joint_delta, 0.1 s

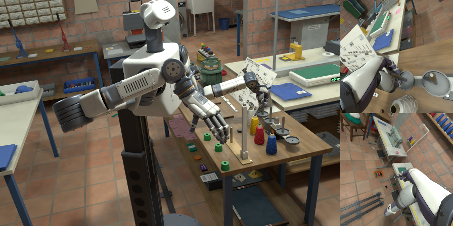R joints 65 110 -39 135 -92 79 -132, 359 -420 475, 0 -1 -100, 96 -29 0, 96, tips 15 -12 123, 21 106 124, 4 106 125, -13 107 122, -28 104 102. L joints 4 29 16 95 1 -80 47, 481 553 117, 1 -1 -100, -49 -87 0, 16, tips 16 -31 124, 23 -62 125, 6 -62 125, -10 -41 65, -21 -39 59. Torso joints 830. Base. Camera 549 -1262 976, -31 84 -44, 95 30 -10

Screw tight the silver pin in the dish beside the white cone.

R500500500500500500500500t500500500 L604431487426309356705499t500500500i500500500m500500500r500500500l500499499 B500500500
